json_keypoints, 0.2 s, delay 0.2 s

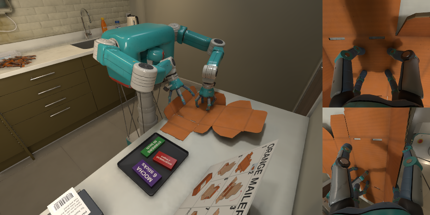R 353 -34 870, 45 3 -89, -68 66 -32, 126, tips 0 -73 123, 74 0 122, 0 73 123, -72 0 123. L 450 75 815, 1 0 -100, 66 75 1, 69, tips 0 40 123, 41 0 123, 0 -42 123, -40 0 123. Base. Camera 795 -690 1377, -55 60 -58, 75 66 -3
{"right": {"points": [298.4, -37.8, 977.1, 402.2, -81.9, 893.3, 302.8, 14.6, 846.8], "thumb": [0.0, -72.7, 123.2], "index": [74.2, 0.0, 122.4], "middle": [0.0, 72.8, 123.0], "ring": [-72.4, 0.0, 123.0]}, "left": {"points": [449.8, 74.6, 935.5, 479.8, 108.2, 815.7, 421.1, 41.6, 815.2], "thumb": [0.0, 40.1, 123.3], "index": [40.8, 0.0, 123.3], "middle": [0.0, -42.1, 123.2], "ring": [-39.5, 0.0, 123.4]}, "base": [0.0, 0.0, 0.000]}

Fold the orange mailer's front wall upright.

{"right": {"points": [365.7, -44.3, 987.6, 448.5, -90.0, 883.6, 340.8, 5.6, 858.6], "thumb": [0.0, -72.3, 123.0], "index": [71.1, 0.0, 123.5], "middle": [0.0, 70.9, 123.7], "ring": [-72.0, 0.0, 123.1]}, "left": {"points": [445.8, 75.0, 922.1, 479.6, 114.3, 803.0, 413.9, 39.9, 801.2], "thumb": [0.0, 39.9, 123.6], "index": [46.8, 0.0, 124.3], "middle": [0.0, -52.1, 125.2], "ring": [-37.1, 0.0, 123.2]}}
